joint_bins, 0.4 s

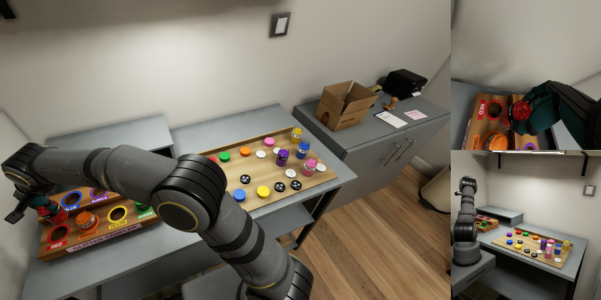R joints -38 32 16 72 -11 41 4, 429 448 1012, -1 -1 -100, 63 78 -1, 35, tips 13 14 105, 18 62 106, 3 62 106. Torso joints 511. Base. Camera 15 129 1485, 65 -27 -71, -38 -93 0

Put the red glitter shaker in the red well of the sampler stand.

130 145 134 128 128 113 114 66 128 128 128 128 128 128 128 128 128 128 128 128 128
